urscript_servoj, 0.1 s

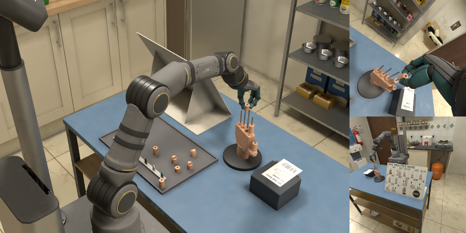R joints -7 25 0 78 -20 44 34, 611 42 251, -1 0 -100, 96 -27 -1, 11, tips 13 27 105, 20 51 106, 6 50 106. Torso joints 575. Base. Camera -356 -737 1111, 52 61 -59, 76 -65 0
servoj([-0.1282, 0.4349, 0.0018, 1.3683, -0.3473, 0.7702, 0.5873])
rq_move(221)
set_thumb([0.013, 0.027, 0.105])
set_index([0.020, 0.051, 0.106])
set_middle([0.006, 0.050, 0.106])
set_torso([0.575])
set_base([0.000, 0.000, 0.0000])

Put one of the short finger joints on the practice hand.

servoj([-0.1000, 0.4915, -0.0072, 1.3127, -0.3383, 0.7594, 0.5691])
rq_move(255)
set_thumb([0.013, 0.033, 0.103])
set_index([0.019, 0.047, 0.104])
set_middle([0.006, 0.046, 0.105])
